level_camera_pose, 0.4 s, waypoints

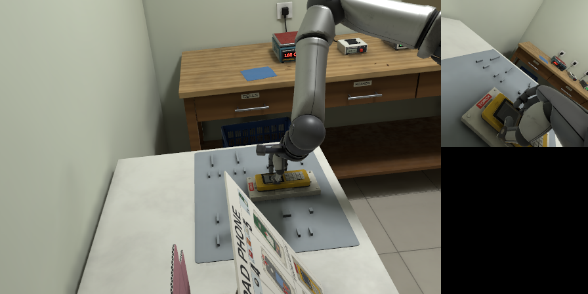R 73 562 809, -26 97 -1, -6 0 100, 12, tips 14 22 90, 15 56 91, 6 37 63, -8 34 56. Base. Camera 1418, -5 50 87, 100 9 0
R518640452474597499494500600012t500500500i500500500m500500500r500500500 B500500500

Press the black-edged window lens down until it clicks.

R518644452475597499494500600009t500501500i500497500m499500500r499500500
